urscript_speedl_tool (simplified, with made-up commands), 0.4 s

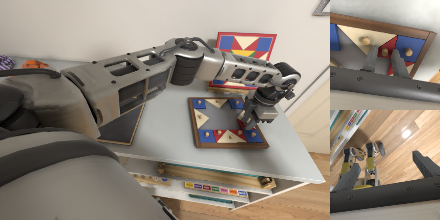R 377 195 -84, 0 100 0, 78 0 -63, 110. L 315 419 316, 0 100 0, -6 0 -100, 29. Base. Head 39 47. Camera 1254, 0 74 68, 100 0 0

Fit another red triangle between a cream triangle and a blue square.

right: speedl(in_tool([0.000, 0.000, 0.000, 0.00, 0.00, 0.00]), a=5)
right: rq_move(0)
left: speedl(in_tool([-0.072, 0.003, -0.072, 0.00, 0.02, 0.07]), a=5)
left: rq_move(187)
set_base([0.000, 0.000, 0.000])
set_head([0.00, 0.00])
